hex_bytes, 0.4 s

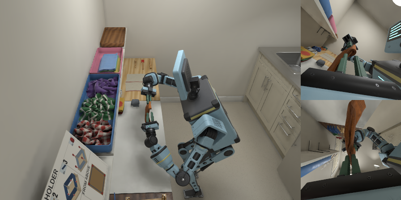R 6 1031 1270, 3 32 -95, 92 35 15, 7. L 14 1064 1178, -4 -33 94, 92 -37 -9, 22. Base. Camera 1348, 1 62 78, 100 -2 0

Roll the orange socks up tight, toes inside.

8057F98008227E54C8EE48097F97D68147FE4CABF7800800800
